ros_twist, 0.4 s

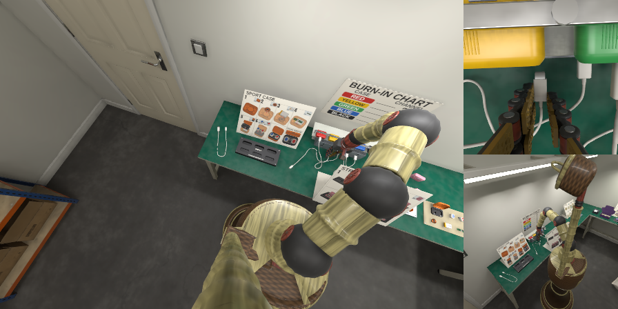R 627 -235 46, 4 0 -100, 0 -100 0, 15. Base. Camera 33 207 1094, 33 13 -93, 35 -94 0

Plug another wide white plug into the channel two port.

twist: {linear: {x: 0.000, y: 0.000, z: 0.000}, angular: {x: 0.00, y: 0.00, z: 0.00}}
gripper: {position: 0.000}
cmd_vel: {linear: {x: 0.000, y: 0.000}, angular: {z: 0.000}}
